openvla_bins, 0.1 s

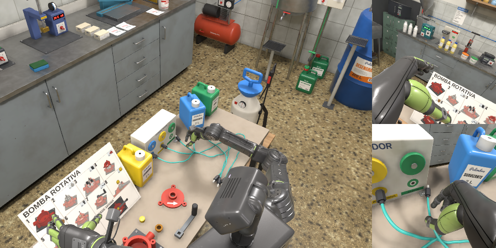R 7 95 1582, -47 69 55, -18 -69 70, 9, tips 15 30 124, 16 65 125, 6 44 73, -10 40 65, -21 39 59. L -302 261 853, -28 -17 95, 96 4 29, 96, tips 15 12 123, 21 -106 124, 4 -106 125, -13 -107 122, -28 -104 102. Base. Camera 1180, 4 -75 -66

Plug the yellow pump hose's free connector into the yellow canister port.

127 129 129 127 137 139 35 128 128 128 128 128 128 128 128 128 128 128 128 128 128 128 128 128 128 128 128 128 255 128 128 128 128 128 128 128 128 128 128 128 128 128 128 128 128 128 128
